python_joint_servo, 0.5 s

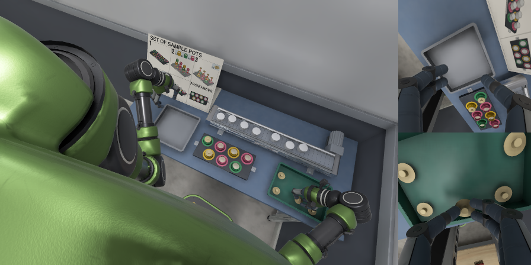R joints 24 -7 98 39 -103 76, 395 -287 58, 0 0 -100, -9 -100 0, 15, tips 0 -15 144, 12 16 146, -12 17 146. L joints 40 1 115 36 -96 125, 426 430 203, 0 0 -100, 91 -42 0, 53, tips 0 35 145, 12 -34 147, -12 -35 146. Torso joints 824. Base. Camera 84 33 928, 36 23 -91, 55 -84 0
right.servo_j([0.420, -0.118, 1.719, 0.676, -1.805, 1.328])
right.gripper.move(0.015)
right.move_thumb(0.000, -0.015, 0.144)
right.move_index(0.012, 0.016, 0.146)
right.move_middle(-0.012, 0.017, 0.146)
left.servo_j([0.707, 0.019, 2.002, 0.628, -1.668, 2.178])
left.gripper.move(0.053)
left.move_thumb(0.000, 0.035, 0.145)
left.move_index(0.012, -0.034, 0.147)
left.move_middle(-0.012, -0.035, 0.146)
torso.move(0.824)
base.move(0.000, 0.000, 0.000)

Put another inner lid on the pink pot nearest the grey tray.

right.servo_j([0.026, -0.164, 1.819, 0.694, -1.597, 1.670])
right.gripper.move(0.000)
right.move_thumb(0.000, -0.007, 0.141)
right.move_index(0.012, 0.010, 0.143)
right.move_middle(-0.012, 0.010, 0.144)
left.move_thumb(0.000, 0.036, 0.145)
left.move_index(0.012, -0.035, 0.147)
left.move_middle(-0.012, -0.036, 0.146)
